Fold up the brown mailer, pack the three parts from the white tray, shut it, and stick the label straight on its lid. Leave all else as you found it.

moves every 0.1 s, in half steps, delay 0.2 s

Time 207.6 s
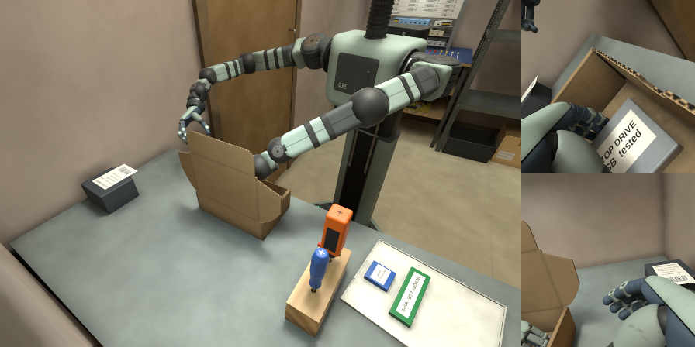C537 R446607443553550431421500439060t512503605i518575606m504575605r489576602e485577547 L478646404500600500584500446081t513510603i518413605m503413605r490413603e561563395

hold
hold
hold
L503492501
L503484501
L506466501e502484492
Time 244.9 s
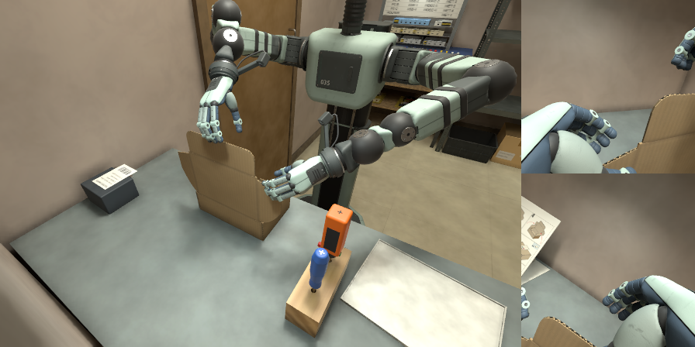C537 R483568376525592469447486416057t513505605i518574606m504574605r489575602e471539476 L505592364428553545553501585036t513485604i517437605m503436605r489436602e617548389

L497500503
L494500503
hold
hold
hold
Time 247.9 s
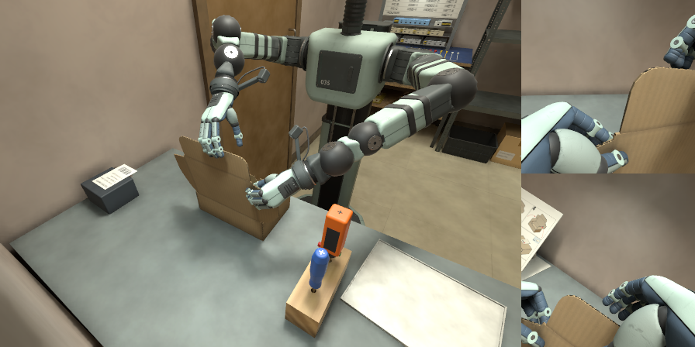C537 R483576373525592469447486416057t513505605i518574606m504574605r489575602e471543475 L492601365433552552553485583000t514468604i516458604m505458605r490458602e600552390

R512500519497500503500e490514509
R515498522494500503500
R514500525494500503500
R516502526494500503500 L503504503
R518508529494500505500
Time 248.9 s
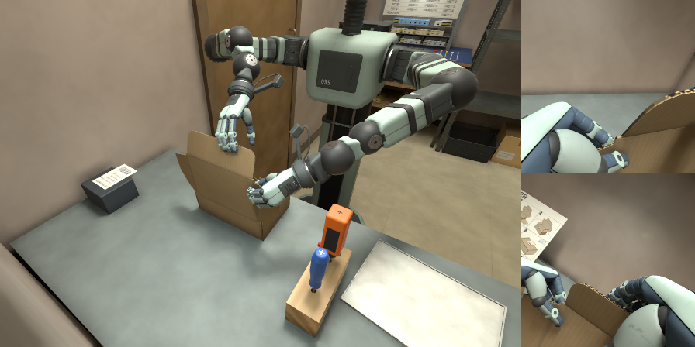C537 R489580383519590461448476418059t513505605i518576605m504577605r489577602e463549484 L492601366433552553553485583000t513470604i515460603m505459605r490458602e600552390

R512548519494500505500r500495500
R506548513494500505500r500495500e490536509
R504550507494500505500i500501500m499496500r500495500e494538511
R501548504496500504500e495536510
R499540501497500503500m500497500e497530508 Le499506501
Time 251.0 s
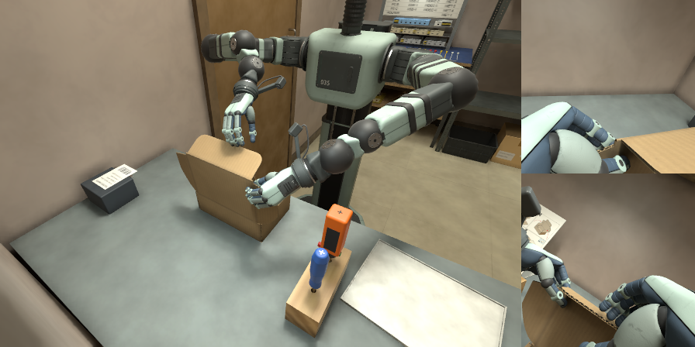C537 R490581393516588455446470421037t513514605i518563605m503564605r490565602e459549492 L492600365433552552553485584004t513473604i515457603m505456605r489455602e601551390

R444506519471554494500e506478495 L515496511490500507500t500507500i501488501m499490500r500491500
R436514513463552496500e506482495 L517492509488500508500i502492501m499494500r500491500
R427522512457546491500e495512507 L521490508490500507500
R423524516452538487500m499500500e482536530 L527486503491500505500
R425526522454530482500e476530551 L534484493495494507500
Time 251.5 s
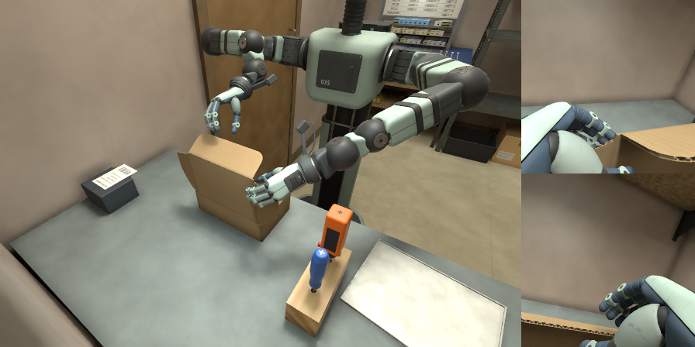C537 R477578400500576435419462455036t513515605i518563605m504564605r490564602e459545494 L494599367430553548553494584033t512484604i516439605m504438605r489440602e606551389

R431524525457524480500e482502557 L543484488500488508500
R439524528466514477500e489472553 L549498491504480513500
R445524529474504475500e496462549 L550514495506468522500
R451530529480494472500e496476549 L551526499507460526500
R458540531486480472500e495496551 L545526502507460526500
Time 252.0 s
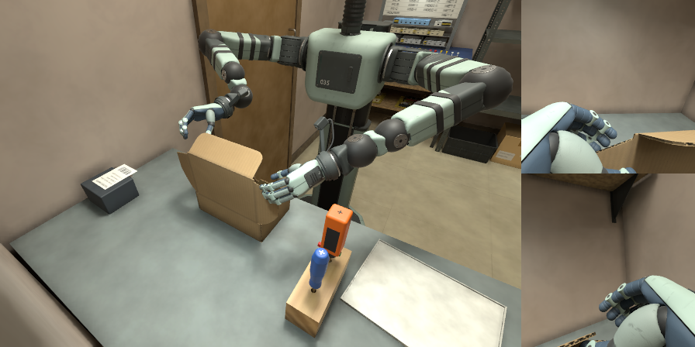C537 R455585404487545411405470498036t513515605i518563605m503564605r490564602e455547506 L504596364422549539546502589036t512485604i517437605m503437605r489436602e618552389

R463546534488470475500 L539526505506462524500
R464556538483464475500 L538528506506462524500
R463570545471458475500 L541530506507460526500e505566506
R471556540471466480500 L532524503505468520500
R488528522 L517512501502484511500
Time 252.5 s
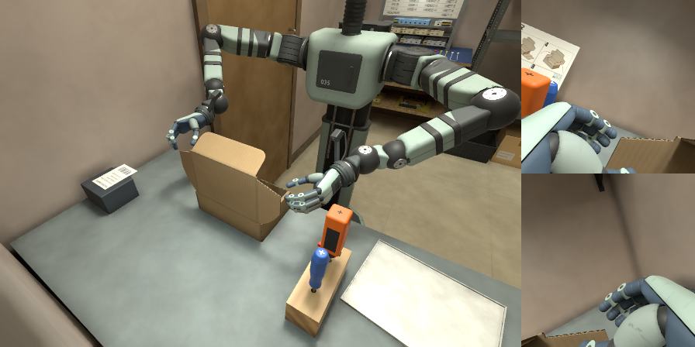C537 R444597412515532406402494482036t513515605i518563605m503564605r490564602e454548521 L516602364404527508509502600036t512485604i517437605m503436605r489436602e628564389

R500506506496496498500 L506502500501496504500
hold
hold
R509502483t500505500i500497500m500497500r500496500 L482500501t500496500i500504500m500504500r500504500
R516506467t500506500i500495500m500495500r500495500 L460504498t500495500i500505500m500505500r500505500
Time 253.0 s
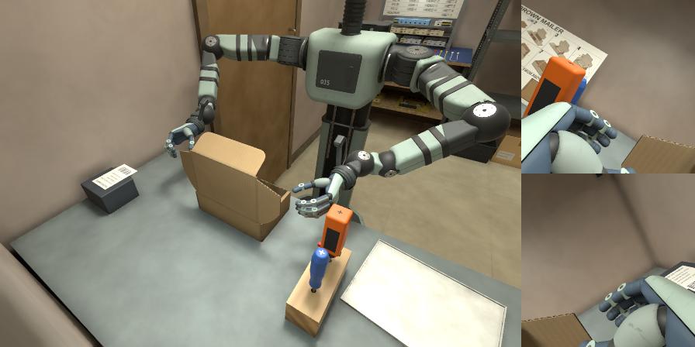C537 R440604417531518407405500468036t513515605i518563605m503564605r490564602e453556524 L520605363402517494494500600036t512485604i517437605m503436605r489436602e628572390

R518508457t500506500i500495500r500495500 L453508496500502500500t500495500i500505500m500505500r500505500
R516506458500502500500t500506500i500495500m500495500r500495500 L455508495t500496500i500505500m500505500r500505500
R519504464t500505500i500495500m500495500r500495500 L458506498500502500500t500496500i500505500m500505500r500505500
R516504470500502500500t500505500i500495500m500495500r500495500 L463504501i500501500m500505500r500505500
R511502482t499505500i500495500m500495500r500495500 L479502503500502500500t500496500m500506500r500505500
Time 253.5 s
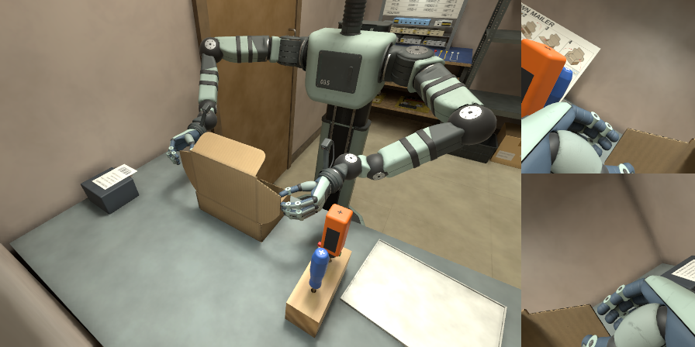C537 R443606409531518407405500469024t513522605i518558605m503559605r490558602e453557515 L510607362402517495495500600025t513480604i517442605m503442605r489442602e619573390

Rt499506500i500495500m500495500r500495500 Lt500496500m500506500r500505500
Rt500506500i500495500m500495500r500495500 L501498501t500496500m500500499r500505500
Rt500500499i500495500m500495500r500494500 Lt500496500m500499499r500505500
Ri500501500m500495500r500494500 Lt500496500r500505500
Ri500502500m500495500r500494500 L503498500t500496500r500505500
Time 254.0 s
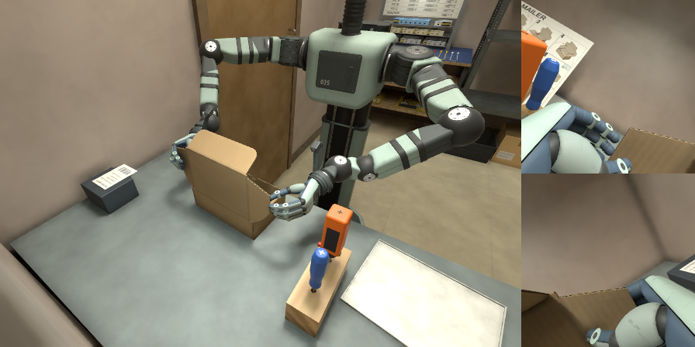C537 R445606404530518406405500469009t512529605i518550606m503551605r490550602e453557510 L505608362402517497497500600016t513475604i517443605m503449606r489449602e614574390

Rm500495500r500495500 Lt500496500r500505500
Rt501504499i500496499m500499499r500498499 Lt500496500r500504500
R507498505500504500500t501514496i499490497m501498498r500496498 L505498509499494501500t500496500
R512498508500510500500t503522491i499486495m501496497r501495498 L506498516499486501500t500496500
R519498512499518501500t503523490i499488495m501495497r501495498 L507500526500478500500t500496500
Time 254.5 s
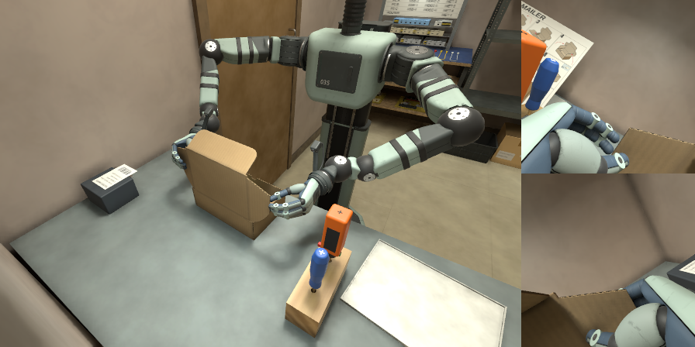C537 R445606404530518406405500469007t512528604i518550605m503544605r490544603e453557510 L505608362402517497497500600011t513469604i517443605m503447605r489457602e614573390

R526498514497526500500i499492497m500493497r501494497 L506500533500472500500t500498499i500502499r500493500
R532498511499530499500i499492496r501494497 L503500536500468500500t501491496i500507498m500503499r500494500
R535500506500530500500i500491496 L497500535500468500500t500498500i500503500m500503500r500501500
R537500499500528500500 L491502535500468500500i500502501m500504500
R536500495500528500500 L486502532501470501500i500501501m500504501
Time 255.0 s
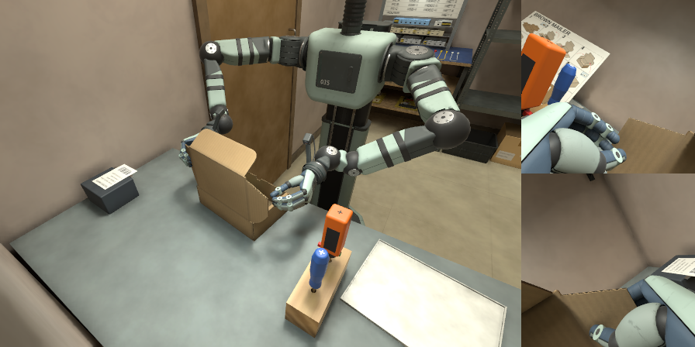C537 R449606407512517402401500488000t513533603i516543604m503544604r489544602e454559508 L506608368405517476476500597004t513463603i517446604m503448605r489453602e606576391

R536500492499528499500 L482500527501472501500i500504500m500504500
R533498489499524499500 L482498525500474500500i500505500m500505500
R523498493500516500500 L489498515500482500500i500505500m500505500
L498496507i500505500m500504500
Li500506500m500503500
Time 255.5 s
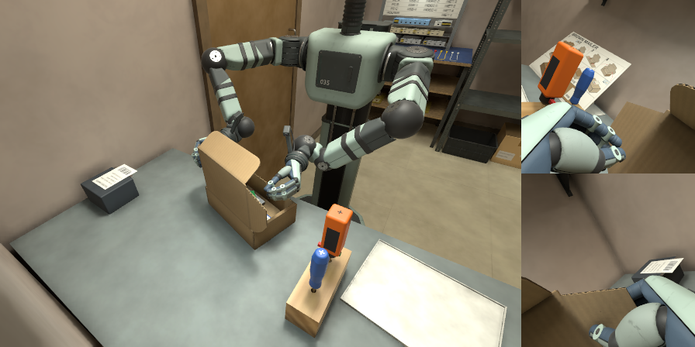C537 R456606406490518402401500511000t513533603i518543604m503543604r490544602e459561491 L502608375413518453453500588000t513463604i517450605m503453605r489457602e582572397

Lt500497499i500504499m500501499
Lt501487495i500507497m500504498
Lt500495498i500502498m500502499
L506498503i500502499
L508498503
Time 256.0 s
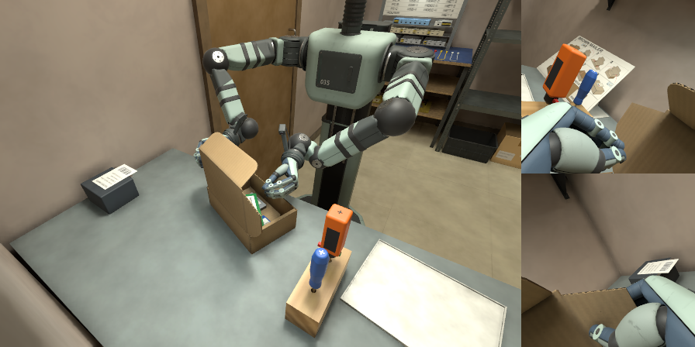C537 R458606405485518403401500515000t513533603i518543604m503543604r490544602e460560488 L501608376416518449448500585000t513463604i518455606m503458605r489457602e580571399

hold
L504498502
hold
hold
L507500502492520483500
L513502502485540465500
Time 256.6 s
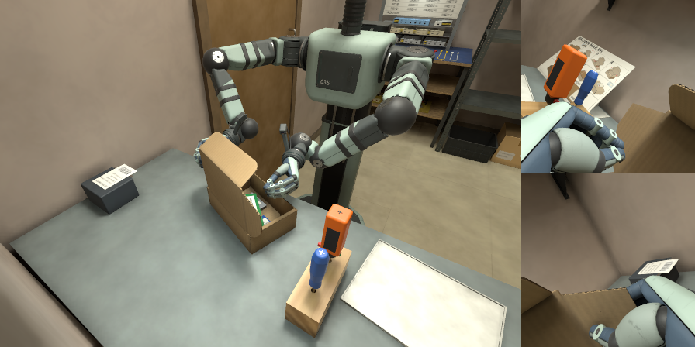C537 R458606405485518403401500515000t513533603i518543604m503543604r490544602e460560489 L502608376416518449448500585000t513463604i518454605m503458605r489457602e580570398

L517504501482548460500
L515502502482550460500
L513502505483550458500
Ri499492497m501493496 L511502506483550458500
L510504505483550458500
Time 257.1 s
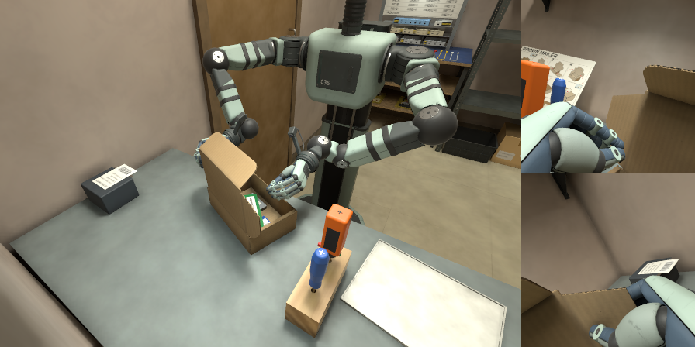C537 R458606405485518403401500515000t513533603i518543604m503543604r490544602e460560489 L504610377412541477486523596000t513463604i518455605m503458605r489458602e600573391

L510504505483550458500
L508504506485548457500e533456494
L507504505485548457500
L507504505483548458500
L507504505483548458500
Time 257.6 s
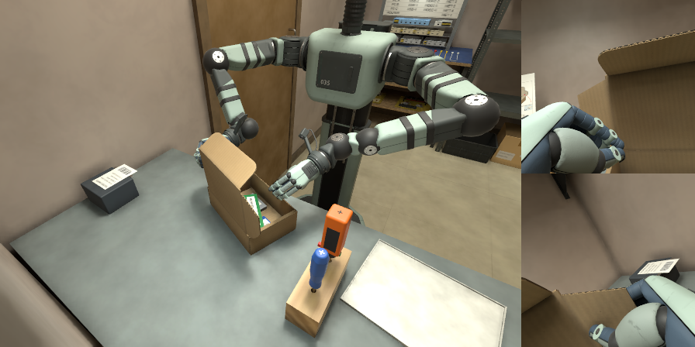C537 R458606405485518403401500515000t513533603i519543604m503543604r490544602e460560489 L506612379427568504535533588000t513463604i518455605m503458605r489458602e618566389

L507504507483548458500
L504504507483548458500
L502508509483546458500
L504510510483546458500
L504512510482548457500
